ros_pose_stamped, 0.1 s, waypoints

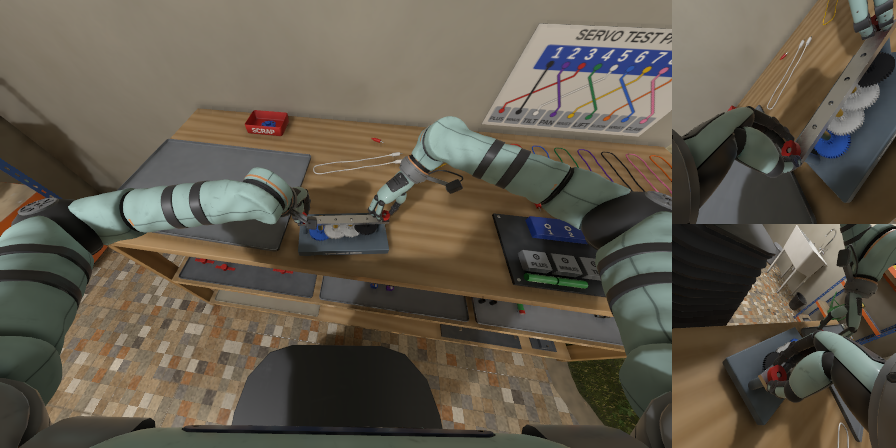R 476 -116 101, 0 -2 -100, -35 94 -1, 18, tips 12 23 104, 20 53 105, 5 54 105. L 468 91 101, 0 1 -100, -98 19 1, 18, tips 13 -24 104, 20 -54 105, 5 -55 105. Base. Head 1 48. Camera 141 1 549, 56 1 -83, 1 -100 0
right_pose: {position: {x: 0.4765, y: -0.1162, z: 0.1007}, orientation: {x: 0.180, y: -0.984, z: 0.008, w: 0.001}}
right_gripper: {position: 0.0180}
right_thumb: {thumb_x: 0.0117, thumb_y: 0.0229, thumb_z: 0.1041}
right_index: {index_x: 0.0203, index_y: 0.0530, index_z: 0.1053}
right_middle: {middle_x: 0.0050, middle_y: 0.0542, middle_z: 0.1048}
left_pose: {position: {x: 0.4682, y: 0.0910, z: 0.1011}, orientation: {x: -0.635, y: 0.773, z: 0.005, w: 0.001}}
left_gripper: {position: 0.0178}
left_thumb: {thumb_x: 0.0130, thumb_y: -0.0240, thumb_z: 0.1041}
left_index: {index_x: 0.0200, index_y: -0.0542, index_z: 0.1053}
left_middle: {middle_x: 0.0052, middle_y: -0.0547, middle_z: 0.1049}
base: {forward: 0.0000, left: 0.0000, turn_left: 0.000}
head: {pan: 0.013, tilt: 0.837}

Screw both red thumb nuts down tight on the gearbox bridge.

right_pose: {position: {x: 0.4763, y: -0.1165, z: 0.1011}, orientation: {x: -0.055, y: -0.998, z: 0.003, w: 0.003}}
right_gripper: {position: 0.0036}
right_thumb: {thumb_x: 0.0150, thumb_y: 0.0415, thumb_z: 0.0984}
right_index: {index_x: 0.0186, index_y: 0.0442, index_z: 0.1026}
right_middle: {middle_x: 0.0049, middle_y: 0.0472, middle_z: 0.1021}
left_pose: {position: {x: 0.4679, y: 0.0916, z: 0.1006}, orientation: {x: -0.433, y: 0.901, z: 0.002, w: -0.001}}
left_gripper: {position: 0.0028}
left_thumb: {thumb_x: 0.0146, thumb_y: -0.0413, thumb_z: 0.0987}
left_index: {index_x: 0.0183, index_y: -0.0440, index_z: 0.1021}
left_middle: {middle_x: 0.0050, middle_y: -0.0451, middle_z: 0.1012}
base: {forward: 0.0000, left: -0.0001, turn_left: 0.000}
head: {pan: 0.017, tilt: 0.839}
